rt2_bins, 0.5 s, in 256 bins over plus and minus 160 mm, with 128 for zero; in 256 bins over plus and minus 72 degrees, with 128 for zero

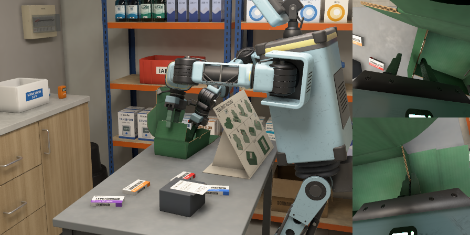R 525 -135 37, 38 0 -92, 0 -100 0, 2. L 519 87 141, 6 30 -95, -3 -95 -30, 50. Base. Camera -324 1773 641, 43 -87 -24, -90 -44 -1

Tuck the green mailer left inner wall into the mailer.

0 128 128 128 128 128 128 255 130 195 138 96 129 126 88 128 128 128
